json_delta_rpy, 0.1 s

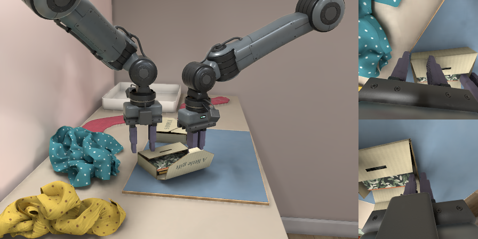R 192 -67 44, 0 -1 -100, -17 -99 1, 12. L 288 40 56, 0 0 -100, -46 -89 0, 39. Base. Camera -377 559 422, 67 -66 -32, -69 -72 3

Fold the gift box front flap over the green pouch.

{"right": {"grip": 0.19}}
